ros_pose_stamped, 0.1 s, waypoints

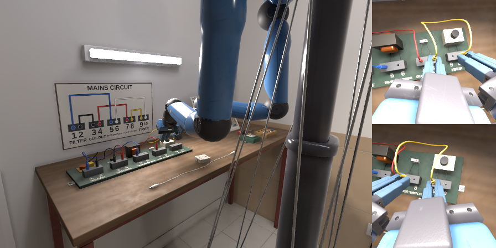R 481 -116 97, 62 8 -78, 15 -99 2, 9. L 496 -35 98, 57 -30 -77, -48 -88 -1, 9. Base. Camera -152 674 384, 57 -79 -22, -81 -59 1
right_pose: {position: {x: 0.4806, y: -0.1160, z: 0.0968}, orientation: {x: -0.940, y: -0.075, z: -0.333, w: 0.018}}
right_gripper: {position: 0.0091}
left_pose: {position: {x: 0.4960, y: -0.0352, z: 0.0981}, orientation: {x: 0.910, y: -0.235, z: 0.332, w: 0.082}}
left_gripper: {position: 0.0091}
base: {forward: 0.0000, left: 0.0000, turn_left: 0.000}

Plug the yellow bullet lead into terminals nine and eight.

right_pose: {position: {x: 0.4857, y: -0.1145, z: 0.0796}, orientation: {x: -0.938, y: -0.073, z: -0.337, w: 0.019}}
right_gripper: {position: 0.0001}
left_pose: {position: {x: 0.4998, y: -0.0364, z: 0.0818}, orientation: {x: 0.908, y: -0.228, z: 0.341, w: 0.087}}
left_gripper: {position: 0.0003}
base: {forward: 0.0004, left: -0.0003, turn_left: 0.000}
